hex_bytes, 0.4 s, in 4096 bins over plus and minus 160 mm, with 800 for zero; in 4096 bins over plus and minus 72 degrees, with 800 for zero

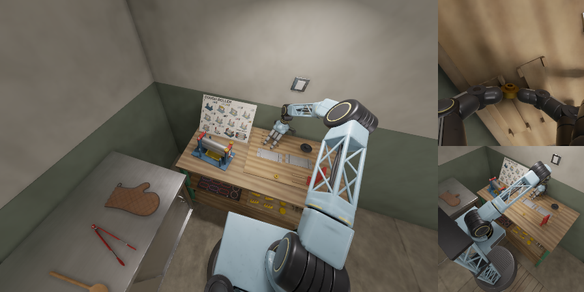R 476 883 780, 0 100 0, -72 0 -69, 21, tips 0 -25 158, 30 120 161, 0 19 160, -30 119 161. Base. Head 17 52. Camera 1775, 1 79 62, 100 -1 0

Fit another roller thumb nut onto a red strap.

9F27786447FB7FA6F2F668008237F68007928538007D87F3800780853800800800800800
